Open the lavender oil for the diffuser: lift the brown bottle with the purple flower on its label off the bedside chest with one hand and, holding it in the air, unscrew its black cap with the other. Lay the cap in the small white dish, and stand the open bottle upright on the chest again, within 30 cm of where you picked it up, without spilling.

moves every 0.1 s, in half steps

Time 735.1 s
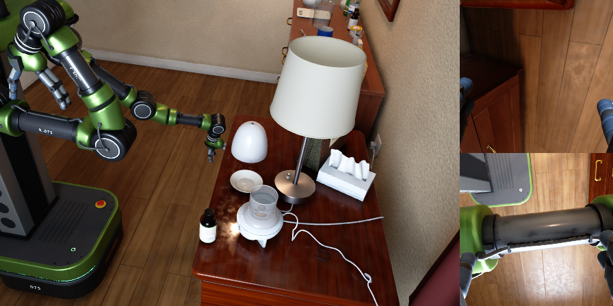C539 R386636467500600500599500484126t500425646i512574647m488574647e434659459 L518799613547588509412545518126t500575645i512426647m488426647e426715593

R498500500t500501500i500499500m500499500 L498498500t500499500i500501500m500501500
R502500496498496506500t500509500i500491500m500491500 L490496496500506500500t500491500i500509500m500509500
R508504492494492514500t500512500i500488500m500488500 L478494492498514498500t500488500i500512500m500512500
R518508486490484526500t500511500i500489500m500489500 L458490482498528498500t500489500i500511500m500511500
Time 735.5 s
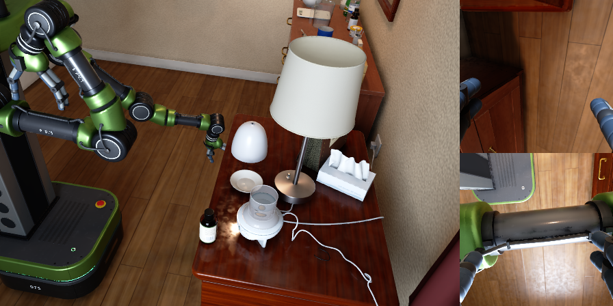C539 R387636466496600498599504487112t500435646i512564647m488564647e434661461 L516799613547588507413545521113t500566646i512436647m488436647e424717593

R528512480484476538500t500510499i500490499m500490499 L440486472498542496500t500489500i500511500m500511500
R540518474478468552500t500511500i500489500m500489500 L426480452498558496500t500489500i500511500m500511500
R552524470474460562500t500502500i500501500m500501500 L418474432500572494500t500489500i500511500m500511500
R562532468470454570500t500511501i500492501m500492501 L420468412502580492500t500489500i500511500m500511500
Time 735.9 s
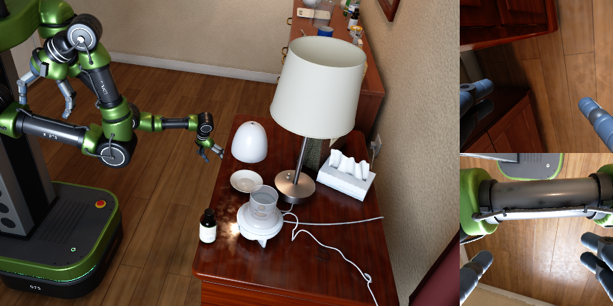C539 R393639462469594484595531502096t500443646i512556647m488556647e432675470 L505796605549587491425547547088t500553646i512448647m488448647e408729590

R568536470468450572500t500503500i500496500m500496500 L428466398506584492500t500489500i500511500m500511500
R572540470466448574500i500497499m500497499 L442464386506586490500t500489500i500511500m500511500
R572542470466448574500 L454462380508586490500t500489500i500511500m500511500
R576544470466448574500t500513499i500491500m500491500 L462460374508586490500t500489500i500511500m500511500
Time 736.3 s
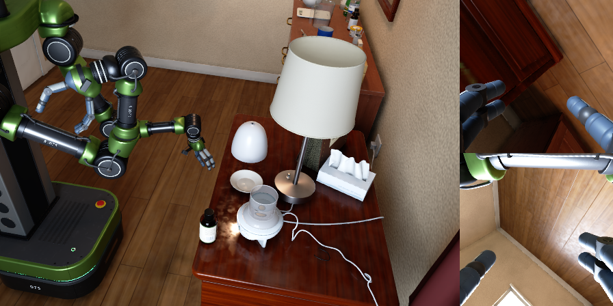C539 R404644457443570456571568516088t500447646i512553647m488553647e423696480 L496790586544585472457548576063t500540646i512461647m488461647e394737585

R578546470464448572500t500500499i500499500m500499500 L466460370510586490500t500491498i500507499m500507499
R580546468464448572500t500509499i500491500m500491500 L470458368510586490500t500497500i500503500m500503500
R584548466464448572500t500494500i500503500m500503500 L472458366510586488500t500491498i500507499m500507499
R586548464464446572500 L472458366510584488500t500483496i500514497m500514497
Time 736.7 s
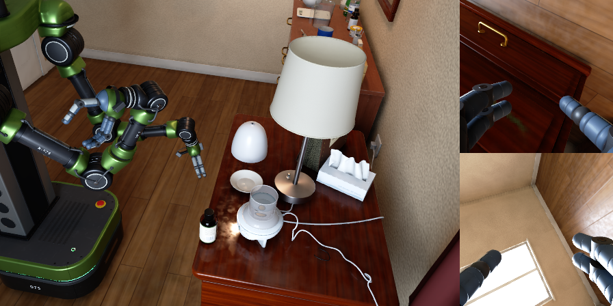C539 R417651451438533429533593515078t500452645i512547647m488547647e408715485 L491784565532585458500544590046t500531645i512468646m488468646e388739581

R590550462464446572500i500504500m500504500 L470458364512584486500t500495499i500504499m500504499
R592552462464446572500 L470456364512584486500t500506502i500496501m500496501
R596552460466446572500 L468456364514584484500t500511503
R598554460466444572500 L466456364514584484500
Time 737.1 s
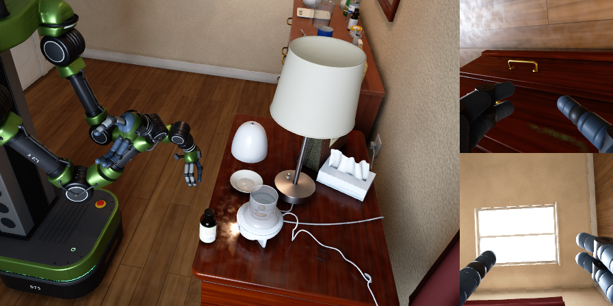C539 R432658444456495410491600499085t500448646i512550647m488550647e390729483 L486777543518586453544536582047t500532646i512468647m488468647e386739576

R600554458466444572500 L464456364516584482500
R600558460468442572500 L462456364516582480500
R598558460470442572500 L458456364516582478500
R596560462470442572500 L456454364516580476500
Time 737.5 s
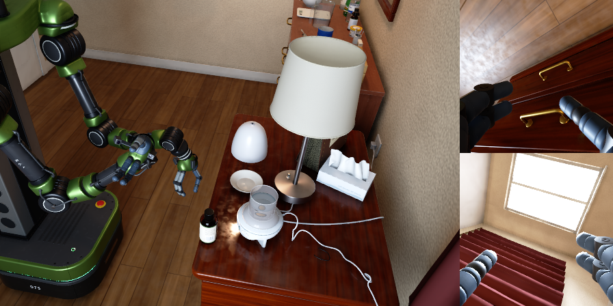C539 R449666438493468405458587474085t500448646i512550647m488550647e372738478 L480770522506589456579522557050t500534646i512467647m488467647e386738571

R592558464472442572500 L454454366516580474500
R588558468474442574500 L452456366516578474500
R582556470476442574500 L450456368516578472500
R576558472478442576500 L450454368516576468500
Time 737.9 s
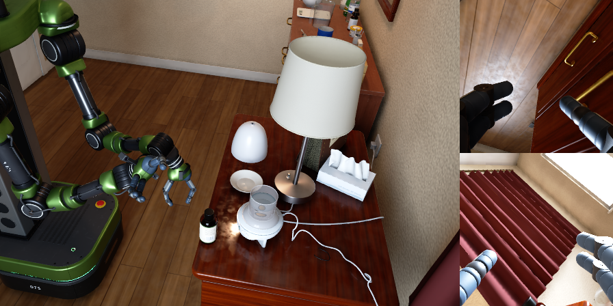C539 R465676433536461415440560447085t500448646i512550647m488550647e357742474 L473764501502593463598506519050t500534646i512467647m488467647e386737565

R568556476478442576500 L448454368516576466500
R560556478480444578500 L446454368516574464500
R552556480482446580500 L446454368514572462500
R542556480486450578500 L446456376514566462500
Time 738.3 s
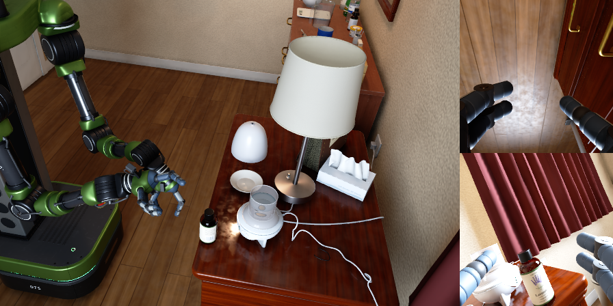C539 R476685430573477436442527423085t500448646i512550647m488550647e351743472 L465757480507595471597486478050t500534646i512467647m488467647e386736558

R534554482488454572500 L450458386512558462500
R526546486492460562500 L458464404508548466500
R520538492494466552500 L464472422506540472500
R516528496496474540500 L474478442504530478500
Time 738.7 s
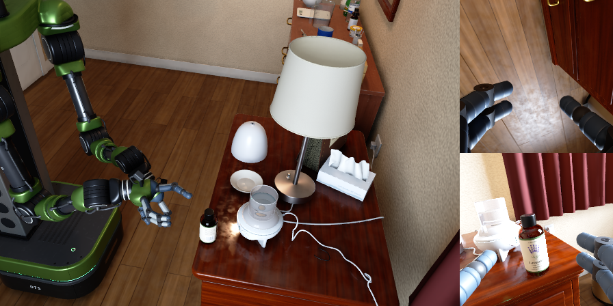C539 R481694428589501454454506411085t500448646i512550647m488550647e357742467 L458751464517595473583472452050t500534646i512467647m488467647e384734552

R510518498496482530500 L480484458502522484500
R506510500498488518500 L488490474
L494494488500506494500
R500500502500498504500 L496496496500502498500
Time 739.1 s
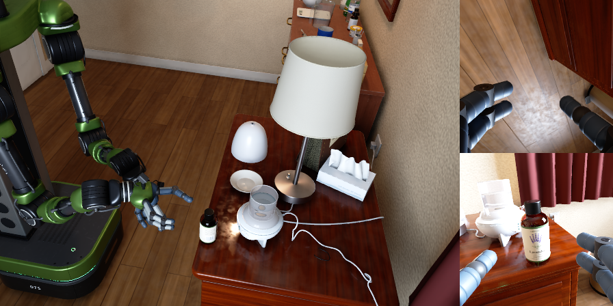C539 R482696428591510460460500408085t500448646i512550647m488550647e361741464 L457750460520594472578467446050t500534646i512467647m488467647e384734550

hold
L498498502
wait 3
R498496504
L498498504
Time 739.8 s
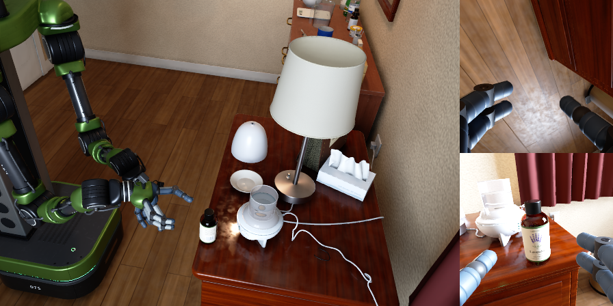C539 R482696428591511460460500408085t500448646i512550647m488550647e362740464 L457750460520594472577468446050t500534646i512467647m488467647e384734550

hold
hold
L500498502
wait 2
R512504496t500505500i500495500m500495500
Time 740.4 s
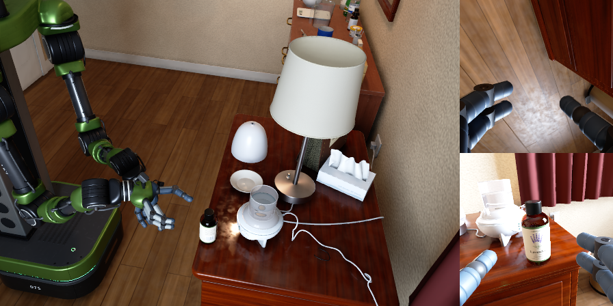C539 R482696428591511460460500408085t500448646i512550647m488550647e362740464 L457750460520594472578468446050t500534646i512467647m488467647e384734550

R528512490
R546520482t500505500
R558524478t500505500i500495500m500495500
R564524474t500505500i500495500m500495500
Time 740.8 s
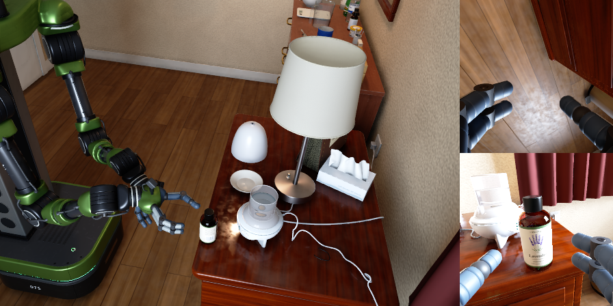C539 R490699425591511460460500408073t500455646i512544647m488544647e365739463 L457750460520594472578468446050t500534646i512467647m488467647e384734550

R568522474t500505500i500495500m500495500
R562516476t500505500i500495500m500495500
R552512480t500505500i500495500m500495500
R538504484t500505500i500495500m500495500
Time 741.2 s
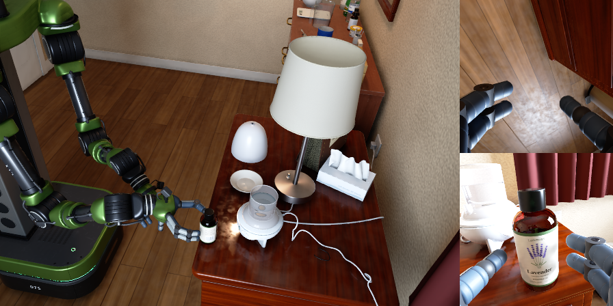C539 R500702421591511460460500408062t500460646i512539647m488539647e372737460 L457750460520594472578468446050t500534646i512467647m488467647e384734550

R526502488t500505500i500495500m500495500
R514500494t500505500i500495500m500495500
Rt500505500i500495500m500495500
Rt500505500i500495500m500495500
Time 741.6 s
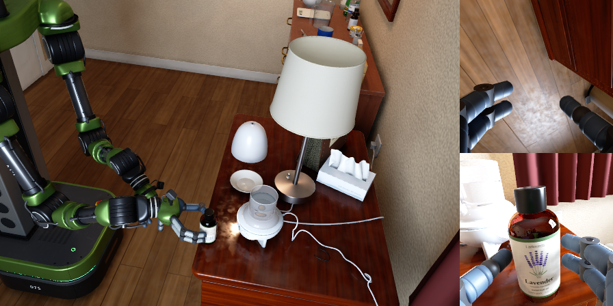C539 R502702420591511460460500408051t500466646i512533647m488533647e375736458 L457750460520594472578468446050t500534646i512467647m488467647e383734550

Rt500505500i500495500m500495500
Rt500505500i500495500m500495500
Rt500502500i500499500m500498500
Rt500512497i500491498m500491498
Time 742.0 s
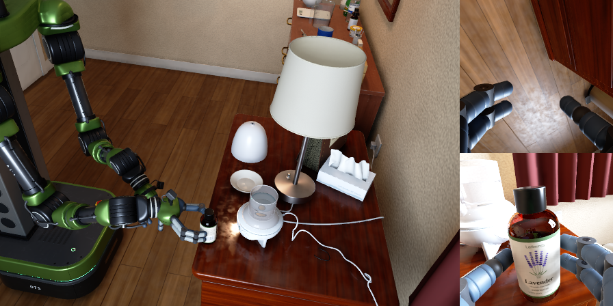C539 R502702420591511460460500408045t500469646i512531647m488531647e375736458 L457750460520594472578468446050t500534646i512467647m488467647e383734550

Rt500524492i500481495m500481495
R496490502t500533486i500473491m500473491
R490476504
R470468506498498498500t500531487i500472491m500472491
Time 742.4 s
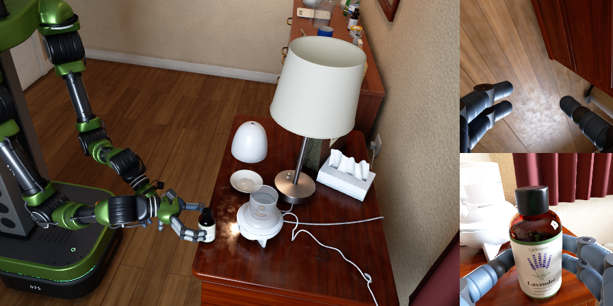C539 R502701420591511460460500408041t500472644i512530647m488530647e375736458 L457750460520594472578468446050t500534646i512467647m488467647e384734550

R444468510496496498500
R418490514494492496500
R398522518490486496500
R398560520486480494500
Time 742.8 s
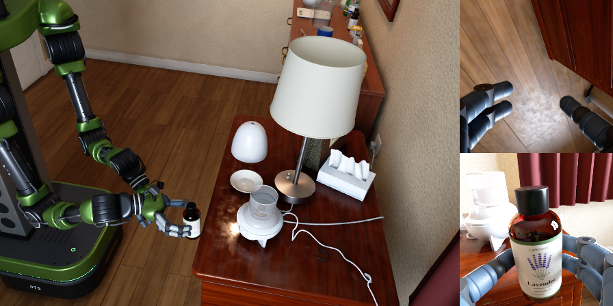C539 R489701422593508464464497407041t500472644i512530647m488530647e368738460 L457750460520594472577468446050t500534646i512467647m488467647e384734550

R414594520482476492500
R436618520480474490500
R456632518480474490500
R470638518482476490500
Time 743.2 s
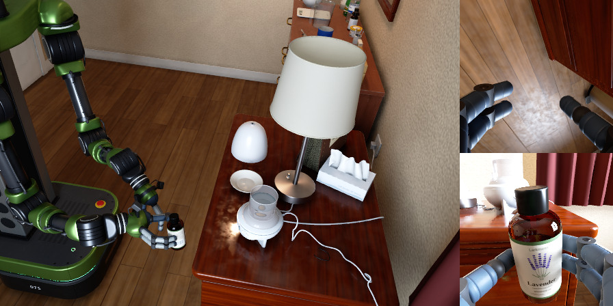C539 R479719425597500477477489403041t500472644i512530647m488530647e353742466 L457750460520594472578468446050t500534646i512467647m488467647e384734550

R478640518482478492500
R480640520484480492500 L498498498
R480640520484480494500 L498498492500502500500
R478638522486482494500 L496500484500504498500
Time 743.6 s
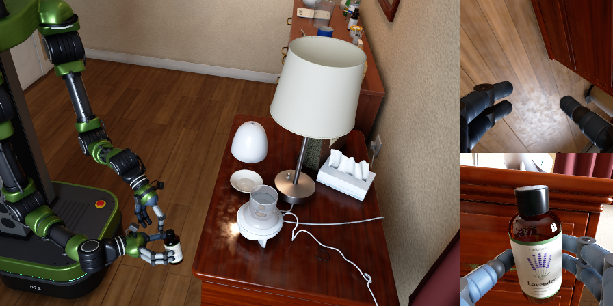C539 R476741428599494489488481403041t500472644i512530647m488530647e349743468 L457750459520594472577468445050t500534646i512467647m488467647e384734549

R476638524488484496500 L496502474502506498500
R470636528490486496500 L494506468502508496500
R464634532490486496500 L496508462502510496500
R458624534490488496500 L498516462502512496500
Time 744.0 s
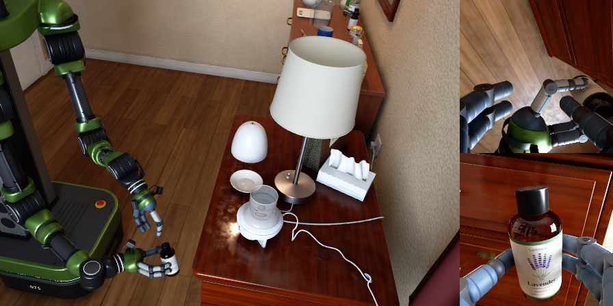C539 R472764433600491497495475403041t500472644i512530647m488530647e349743468 L456751454520594473574467442050t500534646i512467647m488467647e384732547

R456610536492490498500 L500522462502514496500
R454590536494494498500 L502528468502514496500
R456570534496496500500 L502528474502512496500
R460548530 L504526484500510498500
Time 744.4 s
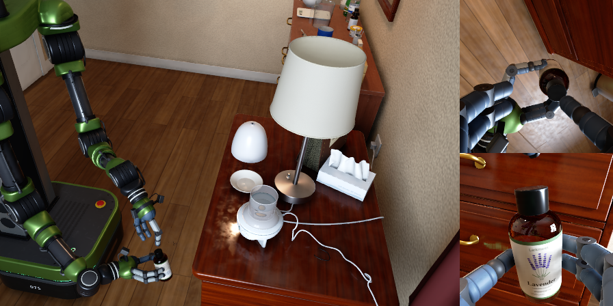C539 R465778438600490501498472404041t500472644i512530647m488530647e348743469 L456755449520594473569466436050t500534646i512467647m488467647e385731544

R468530524498498500500 L502520490500508498500
R478516518t500529488i500472490m500472490 L502514494
R488506510
hold
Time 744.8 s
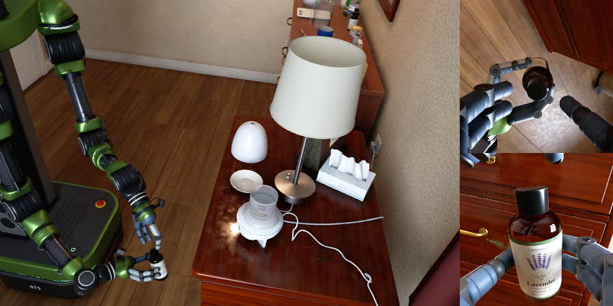C539 R461781441600490502499472404041t500472644i512530646m488530646e345743471 L457758447520594472567466434050t500534646i512467647m488467647e386730544

hold
L500498502
hold
L500500502t500495500i500504500m500504500
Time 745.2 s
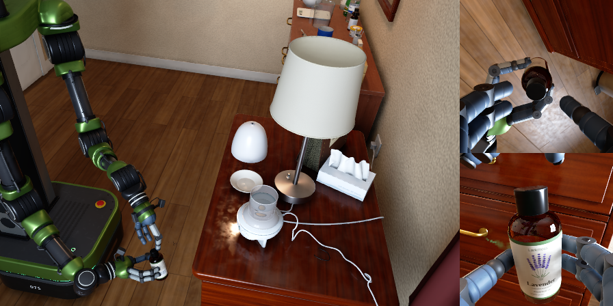C539 R461781441600490502499472404041t500472644i512530646m488530646e345743471 L457758447520594472567466434050t500534646i512467647m488467647e386730544

L500512498500500498500i500505500m500505500
L502526492500498496500t500495500i500505500m500505500
L504536490500498494500t500494500i500505500m500505500
L506538488500498494500t500494500i500505500m500505500
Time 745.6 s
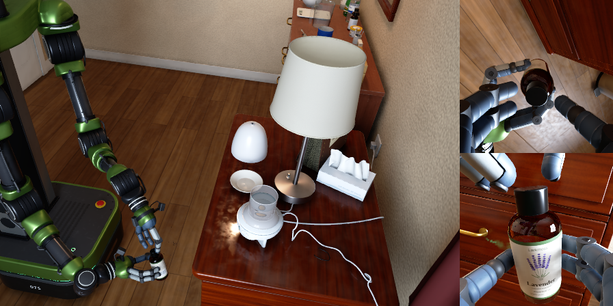C539 R461781441600490502499472404041t500472644i512530646m488530646e345743471 L458762446522594472567465434037t500527646i512473647m488473647e386730544

L504532490500498494500t500494500i500505500m500505500
L504524494t500494500i500505500m500505500
L502514496t500494500i500505500m500505500
L502506500500500498500t500494500i500505500m500505500
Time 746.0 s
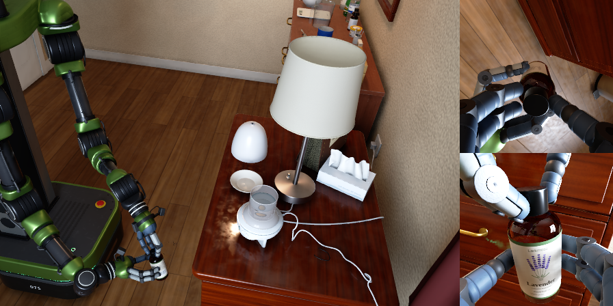C539 R461781441600490502499472404041t500472644i512530646m488530646e345743471 L458766445524593473567464435025t500520646i512478647m488478647e385730543

Lt500500499i500505500m500505500
Lt500501500i500505500m500505500
Li500505500m500505500
Li500505500m500506500
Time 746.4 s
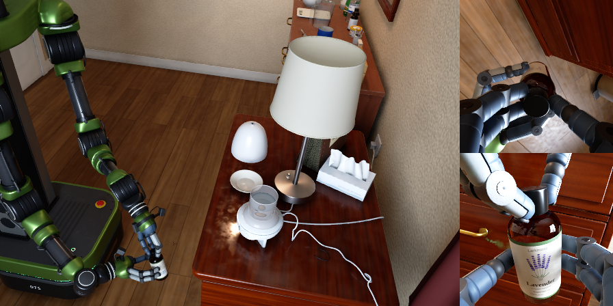C539 R461781441600490502499472404041t500472644i512529646m488530646e345743471 L458766445525593473566463435021t500521646i512484647m488483647e385730543

Li500506500m500500499
L498498500500498500500t500492497i500505498m500505498
L500498500496490502500t500479491i500513494m500514494
L500498500494478506500t500470485i500520490m500521491
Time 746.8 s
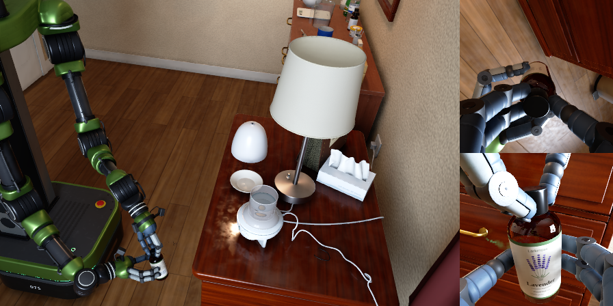C539 R461781441600490502499472404041t500472644i512529646m488530646e345743471 L458766445525593473568463437017t500519645i512486646m488484646e385730543

L500498502488458512500t500477490i500516493m500518493
L498496502484438518500t500477490i500517492m500520492
L498498502476412526500t500475488i500520491m500522491
R498498500 L498496500472390532500t500472486i500522490m500524489
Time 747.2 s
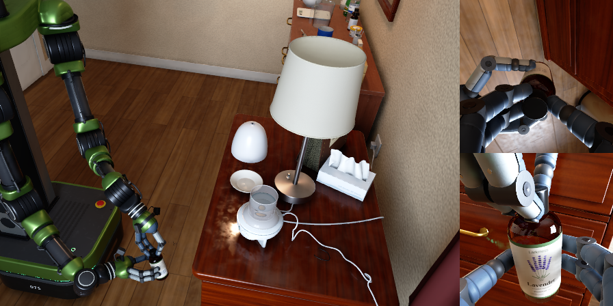C539 R461781441600490502500472404041t500472644i512530646m488530646e345743471 L458767445524593473589468467015t500518644i512488645m488483647e385729540

L500496500466374534500t500471485i500521490m500527487
L500494498466368536500i500519491
Rt500528490m500472490 L500492498464364536500t500473486i500515493m500530486
L500492498464364538500i500512493m500532484
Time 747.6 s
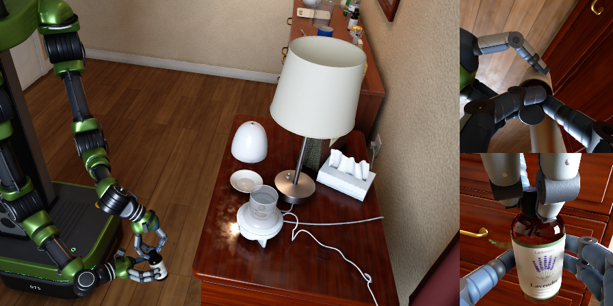C539 R461781440599490503500472404040t500474643i512532647m488531647e346743470 L458767445524593472592488538006t500513643i512503639m488478648e387723531

Rt500526491i500469489m500470489 L500492498464364538500i500499501m500538481
L500492500466364538500t500477489i500505498m500537482
L502492498466364538500t500478489i500504498m500536483
L502492498466364540500
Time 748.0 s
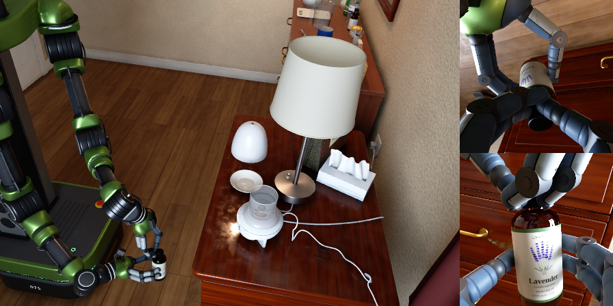C539 R461781441600491503500473404040t500472644i512529646m488529646e346743470 L458766444525592471543516589000t500505640i512502640m488497641e393712521

L502492500466366540500t500479488i500506497m500522490
Rt500531488i500475490m500474491 L500496506466366542500t500483490i500509496m500512495
R498496500500502498500 L500496508466366542500
L500498508472384538500
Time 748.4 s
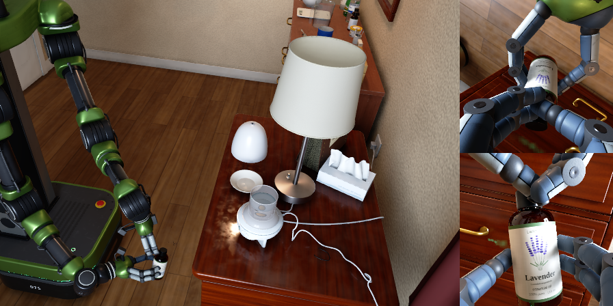C539 R461782441600491502499471404040t500470645i512527646m488528645e345743471 L458766444526592472469536588000t500503639i512501640m488497642e401701516

L500500510482424526500t500484490i500511495m500516492
Lt500483490m500514493
Lt500511506i500489507m500492505
Lt500507506i500493507m500496505
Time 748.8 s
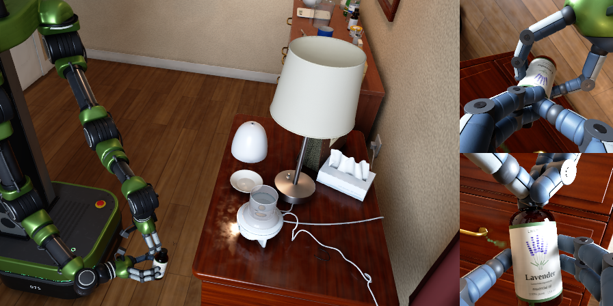C539 R461782441600491501499471404040t500470645i512527646m488528645e345743471 L458766445525593473446536576000t500506642i512499642m488498643e404699517

Lt500505505
R500498502500500500500 L498498502500500500500t500500502i500499502
Lt500496500i500502500
Lt500492496i500507497m500504498
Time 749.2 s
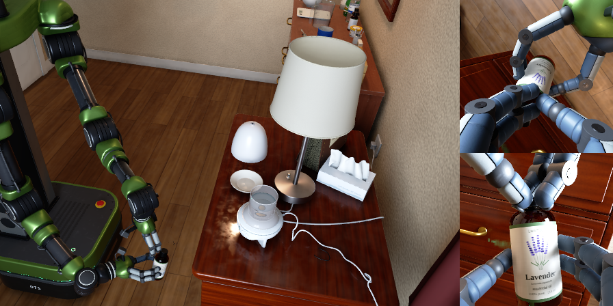C539 R462782441600491501499472404040t500470645i512527646m488528645e345743471 L458766445526593474446536576000t500508645i512495647m488498646e404699517

Lt500481489i500516492m500513493
L500498500t500472481i500523486m500521487
Li500522487m500521488
L496494502498500498500t500483488i500513492m500513492
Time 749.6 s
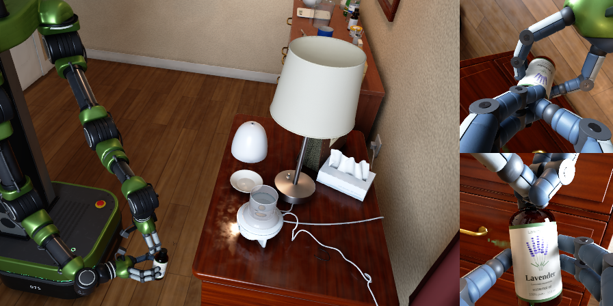C539 R462782441600491501499472404040t500470645i512527646m488528645e345743471 L458766445525593474446536576000t500500641i512501644m488501643e405699517

L490490504496500498500t500508500i500490501m500490501
L488482508496510494500t500529504i500476503m500469504
L490474510500526488500t500529504i500470503m500471503
L496476510508552482500t500528504i500472503m500476503
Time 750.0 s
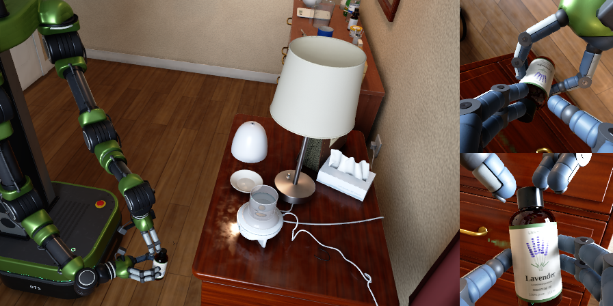C539 R462782441600491501499472404040t500470645i512527646m488528646e345743471 L457763446527592471453539579030t500525645i512478647m488478647e402704519

R498496500 L500480508516580478500m500479500
L504484504524604478500m500489500
L508486504530622478500t500502500m500495500
L512486506532632480500
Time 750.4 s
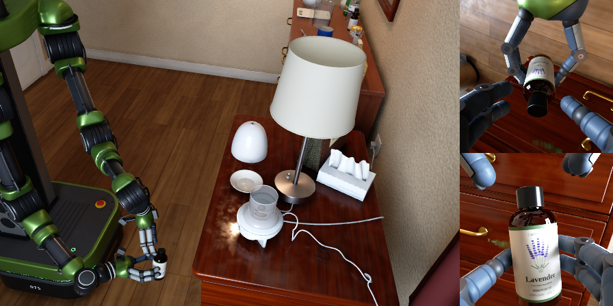C539 R461782441600491501499472404040t500470645i512527645m488528646e345743471 L458761446521593468508531595052t500535645i512467647m488465647e399707520

L514486506528638484500t500499500i500500499m500502500
L518488508522642486500
L522490508516644488500
L526492508508640488500
